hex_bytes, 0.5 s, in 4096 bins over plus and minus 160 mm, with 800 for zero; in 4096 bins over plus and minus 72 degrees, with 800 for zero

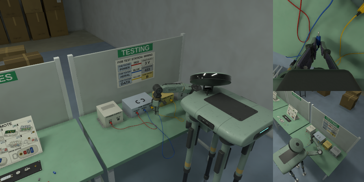R 159 1058 1440, -1 100 0, 46 0 89, 12. Base. Camera 1966, -1 50 87, 100 2 0

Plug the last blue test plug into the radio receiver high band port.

4DFE208038028018FAFFF800800800
